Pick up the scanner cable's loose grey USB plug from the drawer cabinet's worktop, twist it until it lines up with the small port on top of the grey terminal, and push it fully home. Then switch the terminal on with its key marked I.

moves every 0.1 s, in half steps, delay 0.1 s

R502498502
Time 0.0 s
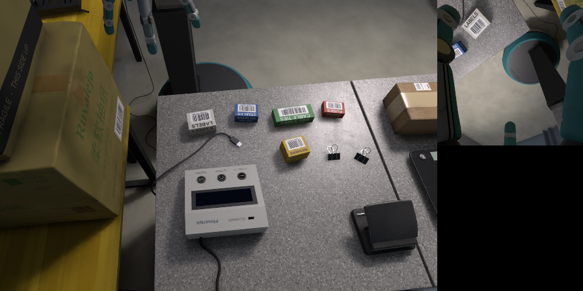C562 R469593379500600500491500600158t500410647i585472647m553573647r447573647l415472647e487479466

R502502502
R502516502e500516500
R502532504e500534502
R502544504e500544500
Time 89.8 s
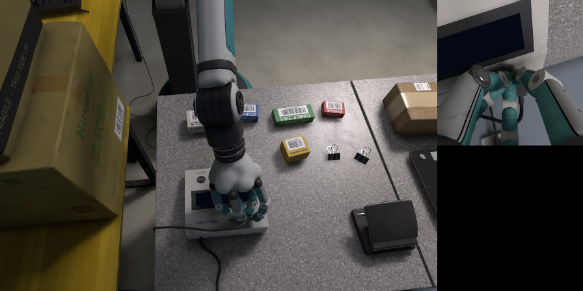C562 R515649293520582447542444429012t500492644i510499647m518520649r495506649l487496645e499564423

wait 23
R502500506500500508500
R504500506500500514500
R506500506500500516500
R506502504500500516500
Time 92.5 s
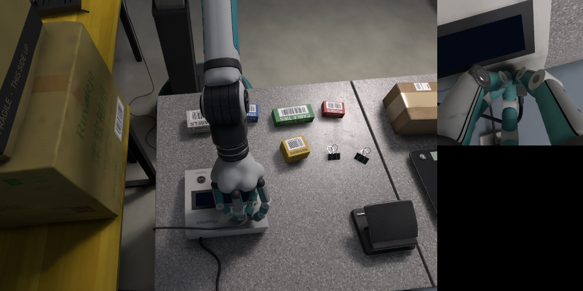C562 R515649293515583447545446429013t500492644i510500647m518520649r495506649l487496645e500563423

R504502504498500516500
R504502506498500516500
R506504506500500516500
R506504506500500516500
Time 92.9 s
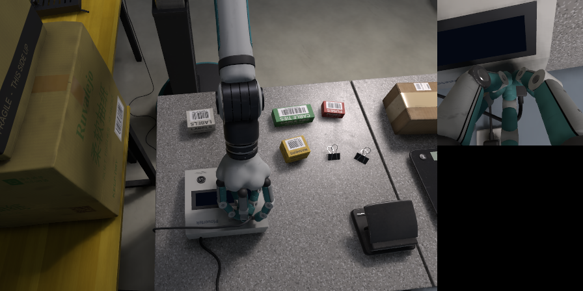C562 R515648293505584445552451430013t500492644i510500647m518520649r495506649l487496645e504562423

hold
hold
hold
hold
hold
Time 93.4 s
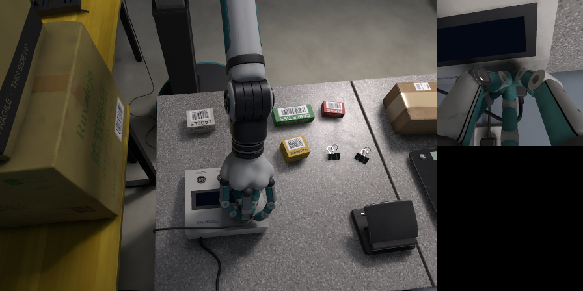C562 R516648293502583445553453430013t500492644i510500647m518520649r495506649l487497645e505562424

hold
hold
Ri495501497
hold
hold
Rt500501499
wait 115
R500506504504500502500
R500506504506500502500
R500508506506500502500
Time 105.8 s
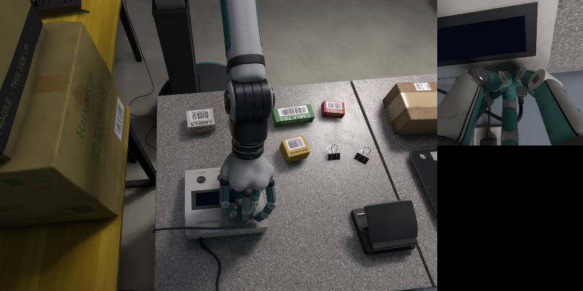C562 R516648293501584446554454429013t500492644i510500647m518520649r494506649l487497645e505562423

R500508506506500502500
R500508504506500502500
R500510504506500502500
R500510506506502502500
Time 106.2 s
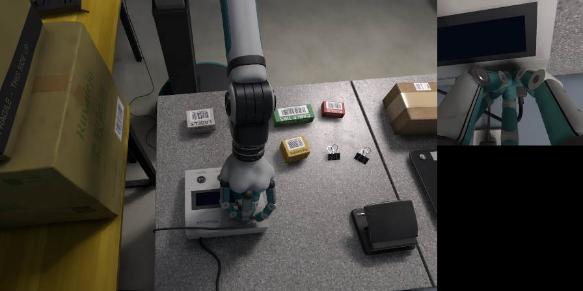C562 R516648293501586448554456428013t500492644i510500647m518520649r494506649l487497645e505565423

R500512506506502502500
R500512506506500502500
hold
hold
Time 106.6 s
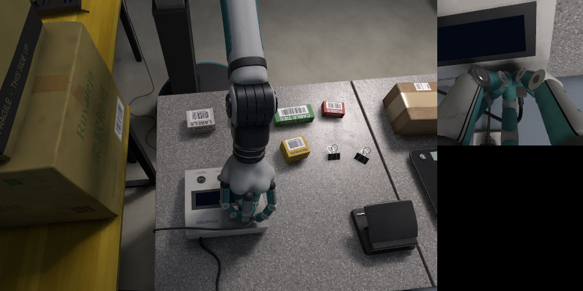C562 R516648293501587451554458427013t500492644i509500646m517520649r494506649l487497645e505568422

hold
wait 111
R500510508
hold
R500510510
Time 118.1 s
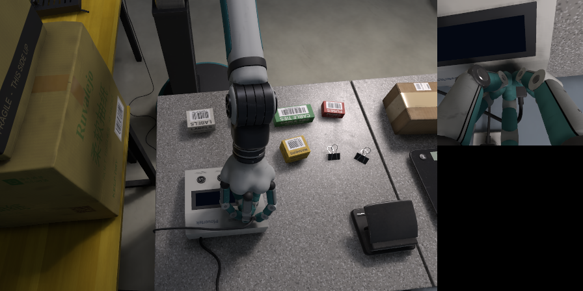C562 R516648293501587451554458427013t500492644i510500646m517520649r494506649l487497645e505568422

R500510512
hold
R500510510i496500498
hold
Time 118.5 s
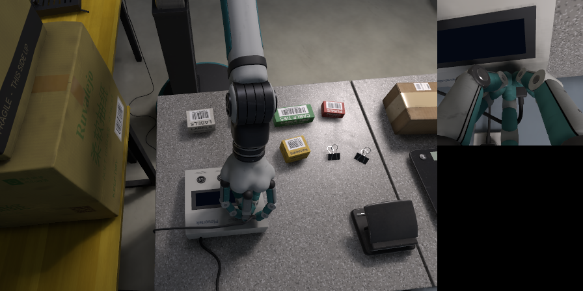C562 R516649294501587451554458427013t500492644i509501646m517520649r494506649l487497645e505567423

hold
hold
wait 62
R500508506
R500510506504500500500
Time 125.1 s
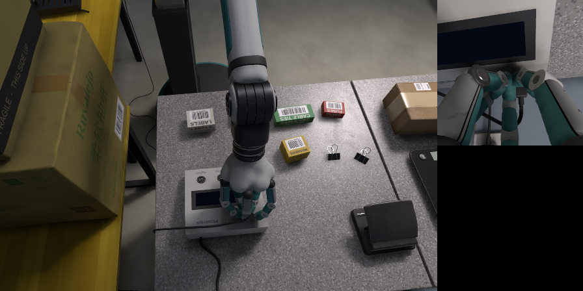C562 R516649294501587451554458427013t500492644i509501646m517521649r494506649l487497645e505566423

R500510506506500502500
R500512506506500502500
R500512506506500502500
R500514506506500502500
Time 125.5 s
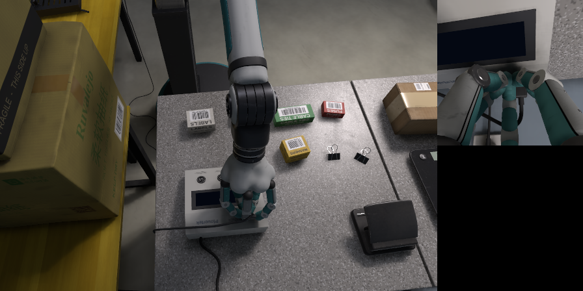C562 R516649294501588452554460426013t500492644i509501646m517521649r494506649l487497645e505569422

R500514506506500502500
R500514506506500502500
Rt500504499i492501496m488487494r512494493l507504497
Rt500511495i484503490m483480488r516487487l516506491
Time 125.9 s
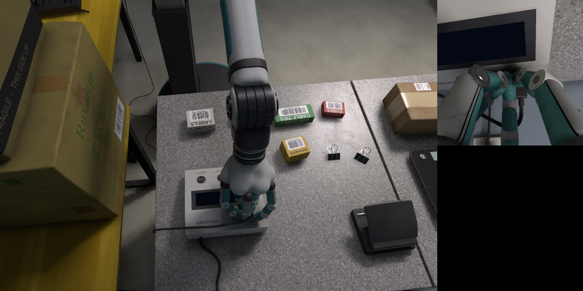C562 R516649294500589455554462425012t500492644i509501646m517520649r494506649l487497645e505574422

R500514508t500515492i478504485m479475483r518482481l523508486
Rt500514492l523508486
Ri479503485m480476483r516483482
Rt500513492l523507485
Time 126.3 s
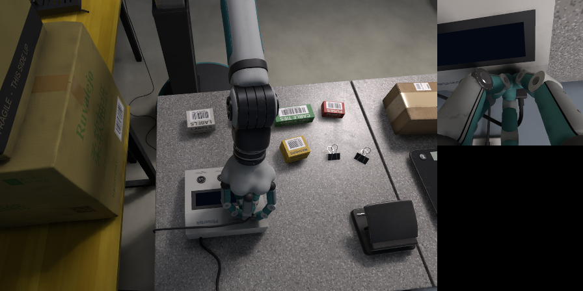C562 R516649294500589455554462425009t500495644i508502645m517519649r495506648l489497645e505573422

Rt500513492
Rt500513492i479502485r515482482l524507485
hold
R500514506t500513492
R500516506t500514492l524507484
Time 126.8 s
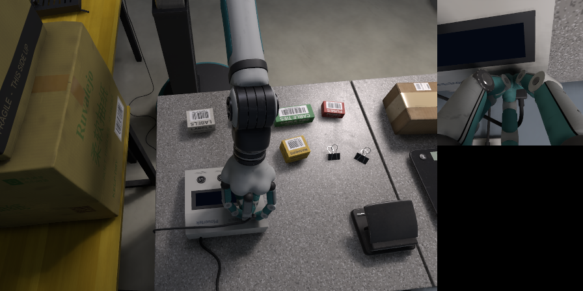C562 R516650294500589455554462425009t500496644i507503645m517519649r494506648l490497646e505573422

hold
R500518506r514482482l525507483
R502520506
Ri479502486
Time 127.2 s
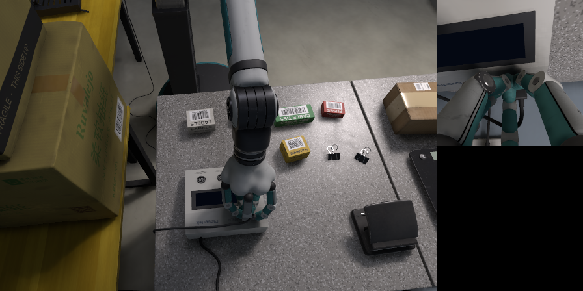C562 R516650294500589455554462425010t500496645i507503645m516519648r494507647l490497647e505574422

R500520506
R500522506
hold
Rr515481483
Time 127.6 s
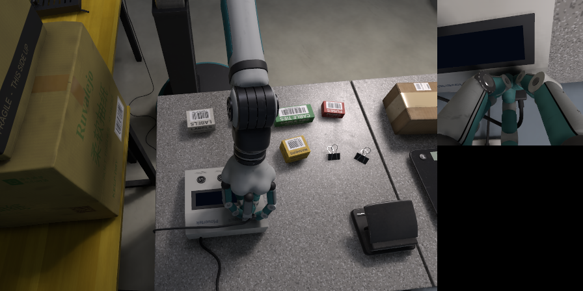C562 R516650294500589455554462425010t500496645i507503644m516520648r493507647l490497647e505574422

hold
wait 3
R500522506
R500522508
hold
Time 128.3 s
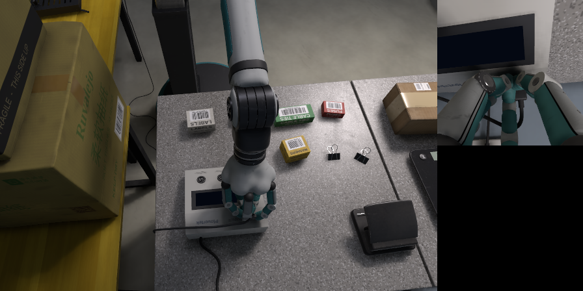C562 R516650294500589454554461425009t500496645i507504645m516520648r493507647l490497647e505574422

R500522508
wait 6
R502524508
R502526508
hold
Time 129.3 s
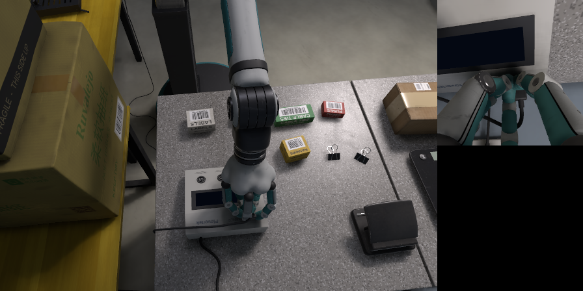C562 R516650294500589454554461425009t500497644i507504645m516520648r493507647l490497647e505573422

R502528510
R502530510
Rr515481483
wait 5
R500524508t500509493i483502488m483478485r513484485l522506486
R500520508t500496499i498497496m490488492r504496493l507501494
